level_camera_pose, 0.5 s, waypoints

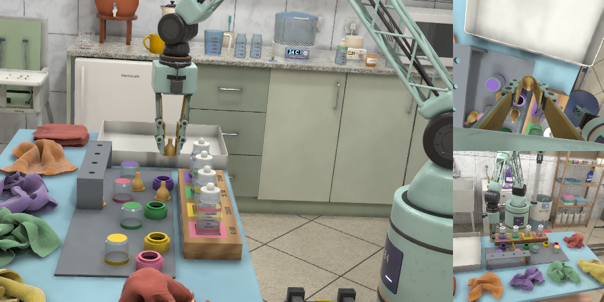R -119 578 1789, -1 100 0, 98 1 21, 32. Base. Camera 683, 2 31 95, 100 -8 0
R470644697499600500598501521032 B500500500

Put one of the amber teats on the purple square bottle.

R484623685500600500580500560029
